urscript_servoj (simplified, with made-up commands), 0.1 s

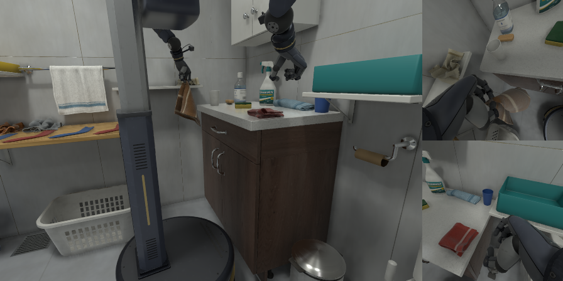R joints 49 80 -103 128 -13 -28 124, 365 -227 1002, 4 50 -87, 100 -8 0, 16, tips 17 25 107, 17 68 108, 7 44 74, -10 40 66, -22 39 59. L joints 39 107 -99 137 15 -46 112, 220 432 1010, -17 -15 -97, -75 -62 23, 0, tips 18 -38 106, 20 -54 107, 7 -45 62, -10 -43 56, -22 -42 51. Torso joints 899. Base. Camera -162 -812 1000, 38 89 -26, 91 -41 -3
right: servoj([0.8591, 1.3933, -1.7898, 2.2389, -0.2239, -0.4965, 2.1700])
right: rq_move(212)
right: set_thumb([0.017, 0.025, 0.107])
right: set_index([0.017, 0.068, 0.108])
right: set_middle([0.007, 0.044, 0.074])
right: set_ring([-0.010, 0.040, 0.066])
right: set_little([-0.022, 0.039, 0.059])
left: servoj([0.6836, 1.8737, -1.7259, 2.3940, 0.2570, -0.8089, 1.9500])
left: rq_move(255)
left: set_thumb([0.018, -0.038, 0.106])
left: set_index([0.020, -0.054, 0.107])
left: set_middle([0.007, -0.045, 0.062])
left: set_ring([-0.010, -0.043, 0.056])
left: set_little([-0.022, -0.042, 0.051])
set_torso([0.899])
set_base([0.000, 0.000, 0.0000])

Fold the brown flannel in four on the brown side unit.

right: servoj([0.8564, 1.3905, -1.7894, 2.2350, -0.2287, -0.4961, 2.1740])
right: rq_move(211)
right: set_thumb([0.018, 0.025, 0.106])
right: set_index([0.017, 0.068, 0.107])
right: set_middle([0.007, 0.044, 0.073])
right: set_ring([-0.010, 0.041, 0.066])
right: set_little([-0.021, 0.039, 0.059])
left: servoj([0.6768, 2.0010, -1.5881, 2.4323, 0.5083, -0.7144, 1.7042])
left: rq_move(254)
left: set_thumb([0.019, -0.048, 0.100])
left: set_index([0.021, -0.046, 0.103])
left: set_middle([0.007, -0.045, 0.063])
left: set_ring([-0.010, -0.042, 0.056])
set_torso([0.901])
